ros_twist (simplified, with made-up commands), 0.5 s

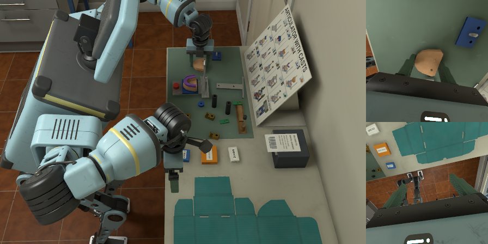R 375 -328 278, 0 0 -100, 0 -100 0, 110. L 483 367 24, -1 0 -100, 100 -8 -1, 56. Base. Camera 397 -911 1206, 0 63 -78, 100 -2 -1

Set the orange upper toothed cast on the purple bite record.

right_twist: {linear: {x: 0.000, y: 0.000, z: 0.000}, angular: {x: 0.00, y: 0.00, z: 0.00}}
right_gripper: {position: 0.110}
left_twist: {linear: {x: -0.002, y: -0.003, z: 0.188}, angular: {x: 0.00, y: 0.00, z: 0.00}}
left_gripper: {position: 0.049}
cmd_vel: {linear: {x: 0.000, y: 0.000}, angular: {z: 0.000}}
